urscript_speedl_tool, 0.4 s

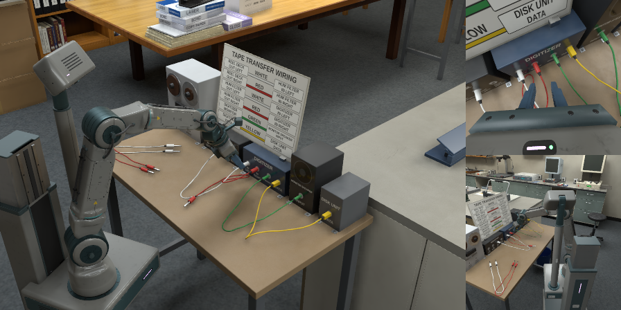R 12 978 1531, 50 84 19, 33 2 -94, 31. Base. Camera 1086, 0 53 85, 100 1 0

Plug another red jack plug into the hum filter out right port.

speedl(in_tool([-0.079, 0.009, -0.035, -0.64, -0.01, 1.02]), a=5)
rq_move(183)
set_base([0.000, 0.000, 0.000])
